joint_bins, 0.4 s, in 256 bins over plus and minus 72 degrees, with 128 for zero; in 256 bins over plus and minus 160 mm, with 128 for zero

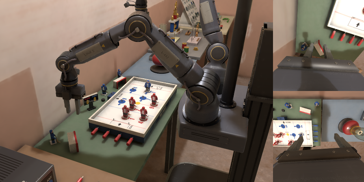R joints -7 24 -6 72 -18 85 0, 509 -271 324, 0 0 -100, 7 -100 0, 110. L joints -3 46 -30 69 2 63 -99, 567 356 138, 0 0 -100, -99 -16 1, 34. Torso joints 487. Base. Camera -45 1136 746, 34 -81 -47, -92 -38 0

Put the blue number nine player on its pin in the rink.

128 128 128 128 128 128 128 255 145 153 121 82 143 147 175 79 128 128 128 128
